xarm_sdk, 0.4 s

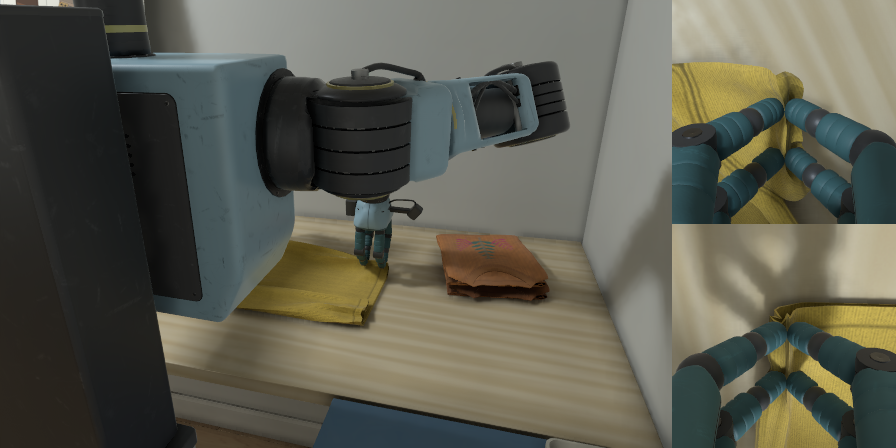R 493 -154 36, 11 1 -99, -99 2 -11, 0, tips 19 -6 132, 19 10 131, -19 9 132, -19 -6 132. L 561 130 76, 24 18 -95, 86 -50 12, 0, tips 18 8 131, 19 -8 131, -19 -7 131, -19 8 131. Base. Camera -358 -349 465, 88 28 -38, 30 -95 -2
right.set_servo_cartesian([493.0, -154.4, 36.2, -173.4, 0.7, -90.9])
right.set_gripper_position(0)
right.move_thumb(18.6, -5.8, 131.6)
right.move_index(18.6, 9.7, 131.2)
right.move_middle(-18.6, 8.6, 131.6)
right.move_ring(-18.6, -6.0, 132.2)
left.set_servo_cartesian([560.6, 130.4, 76.2, 173.0, -16.0, 61.7])
left.set_gripper_position(0)
left.move_thumb(18.3, 7.9, 131.2)
left.move_index(18.6, -7.8, 131.2)
left.move_middle(-18.6, -7.1, 131.0)
left.move_ring(-18.6, 8.4, 131.3)
base.move(0.0, 0.0, 0.0)

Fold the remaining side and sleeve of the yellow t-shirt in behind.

right.set_servo_cartesian([486.4, -154.6, 48.8, -170.4, 1.1, -90.9])
right.move_thumb(18.6, 25.1, 109.7)
right.move_index(18.6, -32.9, 96.4)
right.move_middle(-18.6, -32.1, 96.8)
right.move_ring(-18.6, 36.6, 94.4)
left.set_servo_cartesian([538.6, 129.4, 97.0, 170.1, -21.7, 67.4])
left.move_thumb(18.4, -22.8, 110.4)
left.move_index(18.6, 33.0, 97.5)
left.move_middle(-18.6, 32.5, 97.3)
left.move_ring(-18.6, -32.3, 97.5)
